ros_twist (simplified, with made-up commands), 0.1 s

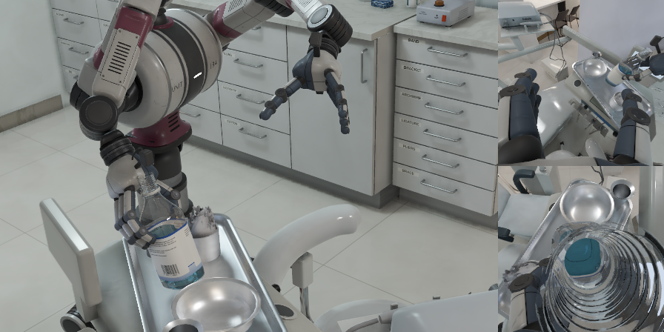R 435 -541 121, 62 -20 -76, -26 -97 4, 62, tips 0 -42 145, 23 39 147, 0 38 147, -23 31 146. L 611 -295 272, 15 -88 -45, -98 -17 0, 126, tips 0 76 145, 23 -74 147, 0 -74 147, -23 -74 147. Camera 1152 -1448 814, -45 77 -45, 88 47 -6

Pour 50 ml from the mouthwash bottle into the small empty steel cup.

right_twist: {linear: {x: 0.001, y: 0.000, z: 0.000}, angular: {x: 0.00, y: 0.00, z: 0.00}}
right_gripper: {position: 0.048}
right_thumb: {thumb_x: 0.000, thumb_y: 0.000, thumb_z: 0.000}
right_index: {index_x: 0.000, index_y: 0.000, index_z: 0.000}
right_middle: {middle_x: 0.000, middle_y: 0.000, middle_z: 0.000}
right_ring: {ring_x: 0.000, ring_y: 0.000, ring_z: 0.000}
left_twist: {linear: {x: 0.001, y: 0.001, z: 0.000}, angular: {x: 0.00, y: 0.00, z: 0.00}}
left_gripper: {position: 0.126}
left_thumb: {thumb_x: 0.000, thumb_y: 0.000, thumb_z: 0.000}
left_index: {index_x: 0.000, index_y: 0.000, index_z: 0.000}
left_middle: {middle_x: 0.000, middle_y: 0.000, middle_z: 0.000}
left_ring: {ring_x: 0.000, ring_y: 0.000, ring_z: 0.000}
